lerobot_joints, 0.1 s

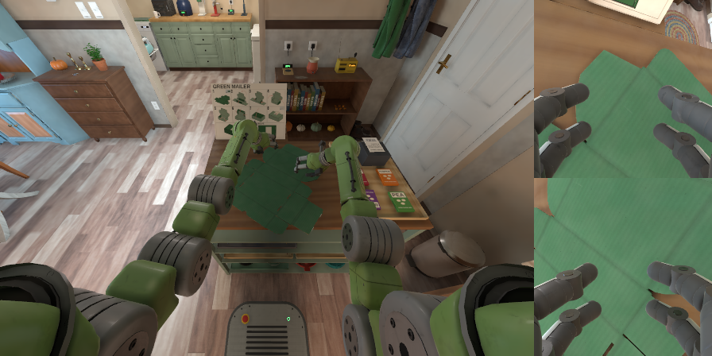R joints 7 2 91 1 52 -87 110, 662 -164 984, 41 38 -83, 1 -91 -41, 40, tips 18 -28 147, 18 28 147, -18 28 147, -18 -28 147. L joints -11 49 24 21 34 -66 122, 814 -2 989, 55 -34 -77, 0 -91 40, 56, tips 18 36 147, 18 -36 147, -18 -36 147, -18 36 147. Torso joints 741. Base. Head 0 50. Camera 112 0 1583, 64 0 -77, 0 -100 0
{"right_j1.pos": 7.2, "right_j2.pos": 2.4, "right_j3.pos": 91.1, "right_j4.pos": 1.4, "right_j5.pos": 51.7, "right_j6.pos": -87.1, "right_j7.pos": 110.2, "right_grip.pos": 31, "right_thumb_x.pos": 18.4, "right_thumb_y.pos": -27.8, "right_thumb_z.pos": 146.9, "right_index_x.pos": 18.4, "right_index_y.pos": 27.9, "right_index_z.pos": 146.9, "right_middle_x.pos": -18.4, "right_middle_y.pos": 27.9, "right_middle_z.pos": 146.9, "right_ring_x.pos": -18.4, "right_ring_y.pos": -27.7, "right_ring_z.pos": 146.9, "left_j1.pos": -10.9, "left_j2.pos": 48.6, "left_j3.pos": 24.2, "left_j4.pos": 20.7, "left_j5.pos": 33.9, "left_j6.pos": -66.0, "left_j7.pos": 121.7, "left_grip.pos": 44, "left_thumb_x.pos": 18.4, "left_thumb_y.pos": 35.9, "left_thumb_z.pos": 146.9, "left_index_x.pos": 18.4, "left_index_y.pos": -35.7, "left_index_z.pos": 146.8, "left_middle_x.pos": -18.4, "left_middle_y.pos": -35.7, "left_middle_z.pos": 146.8, "left_ring_x.pos": -18.4, "left_ring_y.pos": 35.6, "left_ring_z.pos": 146.9, "t1.pos": 740.8, "forward.pos": 0.0, "left.pos": 0.0, "turn_left.pos": 0.0, "pan.pos": 0.1, "tilt.pos": 50.1}

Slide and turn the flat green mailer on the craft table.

{"right_j1.pos": 7.1, "right_j2.pos": 2.0, "right_j3.pos": 89.3, "right_j4.pos": 3.3, "right_j5.pos": 51.6, "right_j6.pos": -86.7, "right_j7.pos": 109.9, "right_grip.pos": 31, "right_thumb_x.pos": 18.4, "right_thumb_y.pos": -28.2, "right_thumb_z.pos": 147.1, "right_index_x.pos": 18.4, "right_index_y.pos": 27.6, "right_index_z.pos": 147.0, "right_middle_x.pos": -18.4, "right_middle_y.pos": 27.6, "right_middle_z.pos": 147.0, "right_ring_x.pos": -18.4, "right_ring_y.pos": -27.9, "right_ring_z.pos": 147.0, "left_j1.pos": -10.9, "left_j2.pos": 49.0, "left_j3.pos": 24.3, "left_j4.pos": 18.4, "left_j5.pos": 33.6, "left_j6.pos": -63.8, "left_j7.pos": 120.3, "left_grip.pos": 44, "left_thumb_x.pos": 18.4, "left_thumb_y.pos": 35.8, "left_thumb_z.pos": 146.9, "left_index_x.pos": 18.4, "left_index_y.pos": -36.0, "left_index_z.pos": 146.9, "left_middle_x.pos": -18.4, "left_middle_y.pos": -36.0, "left_middle_z.pos": 146.9, "left_ring_x.pos": -18.4, "left_ring_y.pos": 36.0, "left_ring_z.pos": 146.9, "t1.pos": 738.1, "forward.pos": 0.0, "left.pos": -0.1, "turn_left.pos": 0.0, "pan.pos": 0.2, "tilt.pos": 50.1}
